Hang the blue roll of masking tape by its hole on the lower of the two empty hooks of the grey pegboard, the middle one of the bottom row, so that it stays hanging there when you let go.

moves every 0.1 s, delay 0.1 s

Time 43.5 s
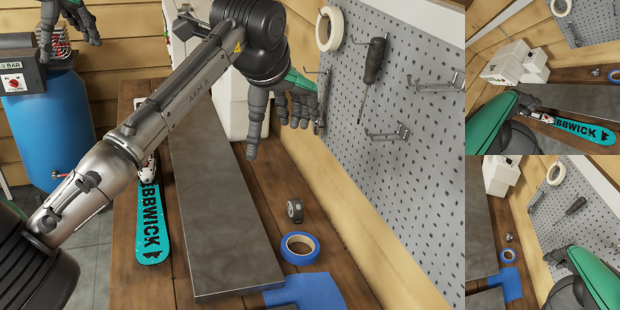C533 R516575383501600500554499584096t515488623i521606624m504606625r487607622l472604602e457561301 L425561438500600500447500416096t515512623i521394624m504394625r487393622l472396602e337545443

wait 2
Ri501500500r500489501l500498501
Ri502500500m501500500r500458494l502476507
Rm502500500r502437467l506446496
Rm502500500r503449447l507439468
Ri501500500r502476456l505461455
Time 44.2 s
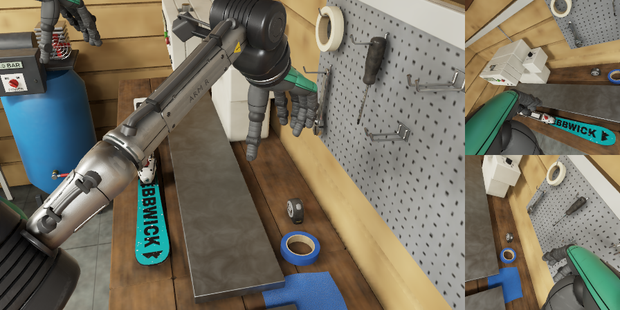C533 R516575383501600500554499584096t515488623i523605624m505606625r488563614l474578609e457561301 L425561438500600500446500416096t515512623i521394624m504394625r487393622l472396602e337545443

Rr501496479l501489465
Rl500501483
Rr500500498
R500503500r500501496l501500497e507511499 L500503500e502506503
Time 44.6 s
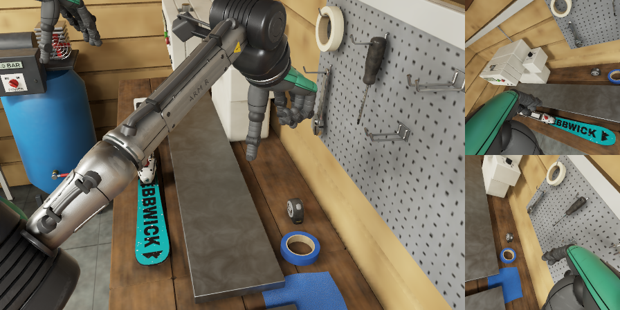C533 R516575383501600500554499584096t515488623i524605624m506606625r490539570l478539563e457561301 L425561438500600500447500416096t515512623i521394624m504394625r487393622l472396602e337545443

R500510501e518531500 L500510500e506517508
R500519501r500500498e524547502 L501519501e509528511
R501526501r500500499e523553503 L502525501e509533511
R501527500e519550505 L501527501e508533510
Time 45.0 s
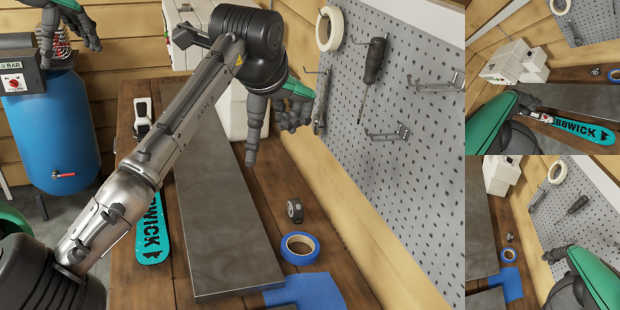C533 R516579383501600500554499584096t515488623i524605624m506606625r490540567l479539560e463571301 L425565438501600500447500415096t515512623i521394624m504394625r487393622l472396602e339551446

R501524500e514543506 L500524500e507530508
R499521500e511537506 L498521500e506528506
R498517499e509531507 L498517499e507526504
R498511499e506523506 L498511499e507521502
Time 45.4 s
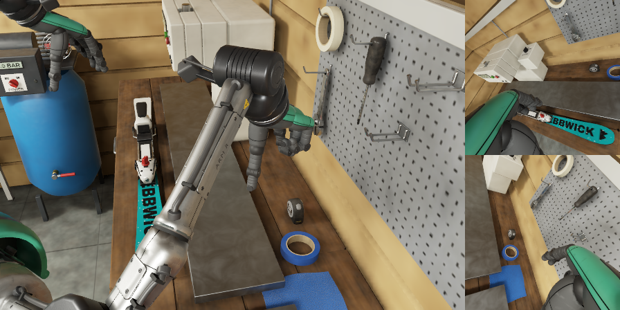C533 R517590383501600500554499584096t515488623i524605624m506606625r490540566l479539560e469590303 L426575438500600500447500415096t515512623i521394624m504394625r487393622l472396602e342563450

R499503499e503511504 L500503499e505511500
R500499499
hold
L499501499
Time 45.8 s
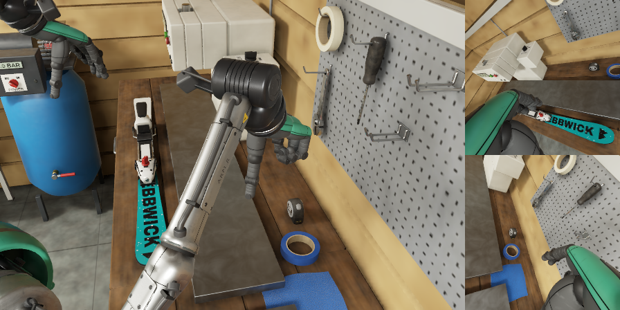C533 R517592383501600500554499584096t515488623i524605624m506606625r490540566l479539560e471596305 L425578438500600500447500415096t515512623i521394624m504394625r487393622l472396602e344569450

hold
R500504500t500505501i500492501m500495500
R500512500t500510501i500486501m500489500
R500520500t500511501i500486501m500488500
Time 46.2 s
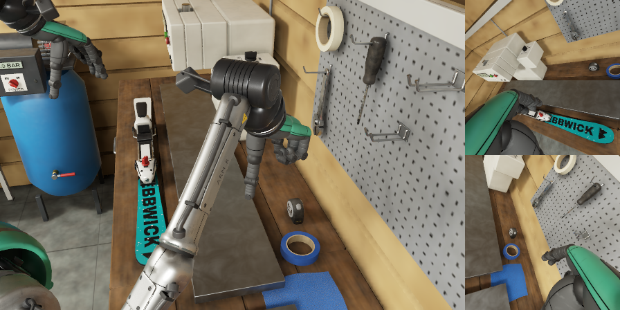C533 R516593382501600500554499584096t515489623i524603625m506605625r490540566l479539560e471597305 L425578438500600500447500415096t515512623i521394624m504394625r487393622l472396602e344569450

R500525499t500513500i500489500m500488500
R499525500t500512500i500489500m500488500
R498529503499499500500t500513500i500489500m500488500e527568536 Le501500500
R499540505t500511500i500496500m500488500e520573540
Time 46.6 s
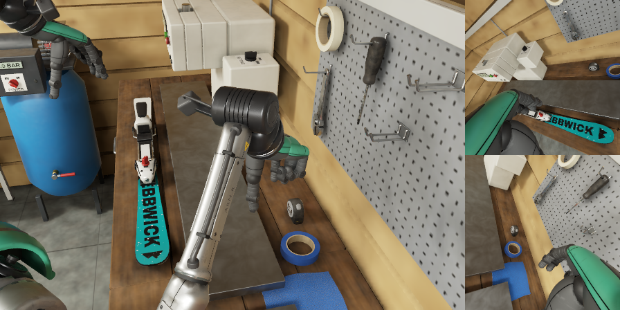C533 R516602382501600501554499584068t515504624i524586626m506590625r490540566l479539560e477612307 L425578438500600500447500415096t515512623i521394624m504394625r487393622l472396602e344569450

R502553504499500501500t500505500i500495500m500495500e504565522
R504556504t500503500m500496500e492548502
R504554506i500498500e487537492
R505552510t500510499i500496499m500494499r500500498l500500498e487532495
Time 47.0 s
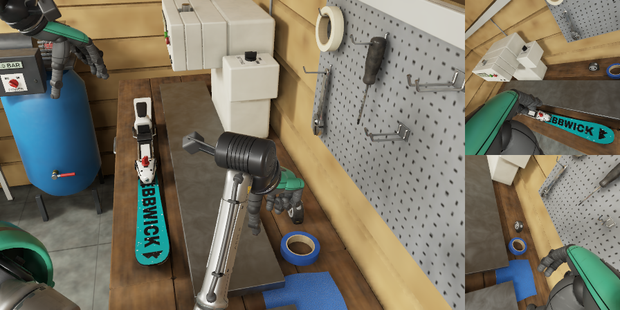C533 R517621385501600500553499585050t515514624i524578626m506580625r490540566l479539560e480638317 L426578438500600500447500415096t515512623i521394624m504394625r487393622l472396602e344569450

R506552515t500502500i500500499m500499500r500500499l500500499e488530500
R508551520500499500500e490526502
R510549524i500502500r500500501l500500501
R512546528 L500500501
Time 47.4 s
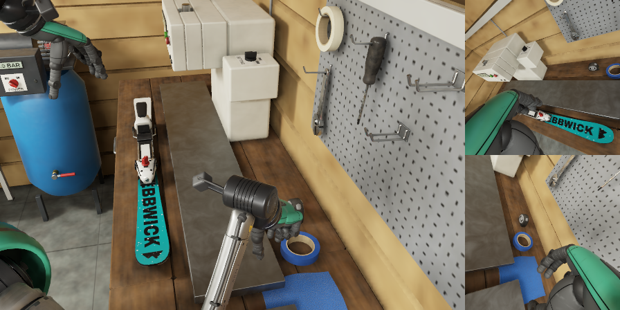C533 R519642390501600500553500585044t515518624i524577625m506577625r490540565l479539559e476650316 L425578437500600500447500415096t515512623i521394624m504394625r487393622l472396602e344569450

R513543530e499510510
R514540533500499500500e502509516
R515538536e504507521
R517535539
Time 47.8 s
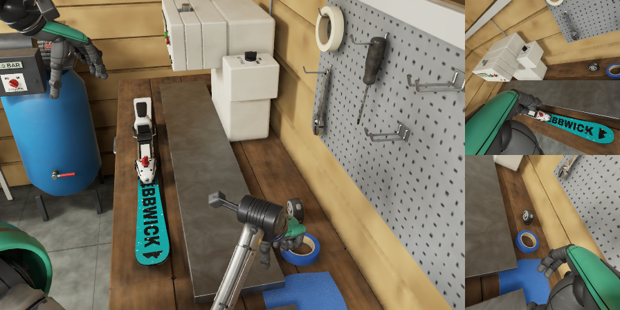C533 R525660403500600500552500586046t515516624i524578625m506577625r490540566l479539560e475654320 L425578437500600500447500415096t515512623i521394624m504394625r487393622l472396602e344569450

R517533540 L500500501
R518532541
R518531542501499500500
R518530543
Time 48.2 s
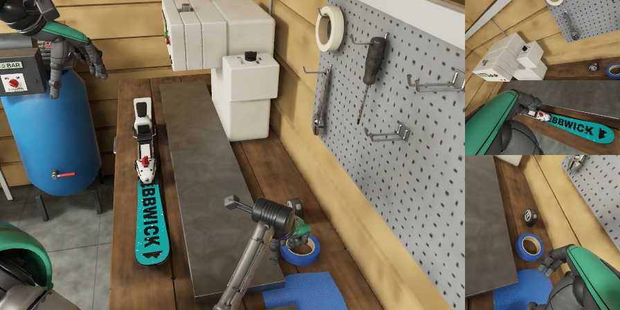C533 R532674418500600499552501586046t515516624i524578625m506578625r490540566l479539560e477657332 L425578438500600500447500415096t515512623i521394624m504394625r487393622l472396602e344569450

R518530542
R518530541
R517529538
R514528532
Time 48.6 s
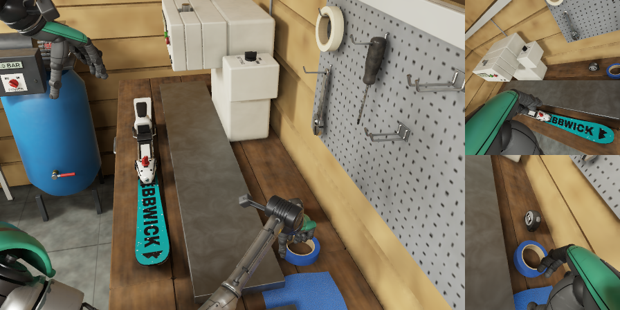C533 R539687435499600500551501586046t515516624i524578625m506578625r490540566l479539560e477658351 L425578438500600500447500415096t515512623i521394624m504394625r487393622l472396602e344569450

R511524525500500498500
R509519519
R506513512
R503506506
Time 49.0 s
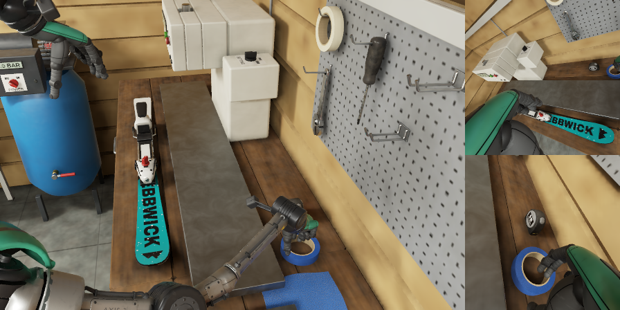C533 R544698446500600499550501586046t515516624i524578625m506578625r490540566l479539560e476656365 L425578438500600500447500415096t515512623i521394624m504394625r487393622l472396602e344569450

hold
hold
hold
R501507499t500501500
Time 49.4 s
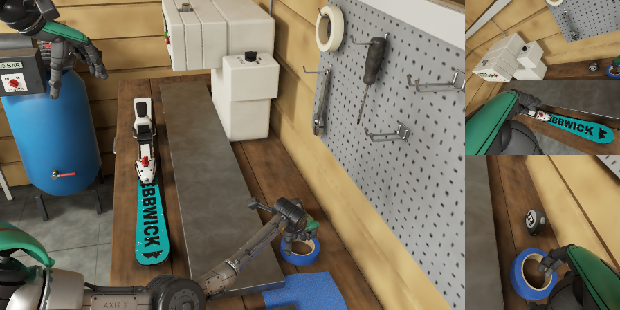C533 R545699448500600500551500586046t515516624i524578625m506578625r490540566l479539560e475655367 L425578438500600500447500415096t515512623i521394624m504394625r487393622l472396602e344569450

R502514499t500507499i500498500m500497499r500500499l500500499
R502519499t500502500m500498500r500501500l501500500
R502518500t500505499i500498500m500497499
R501517499t501510499i500494500m500495499r500500498l500500498
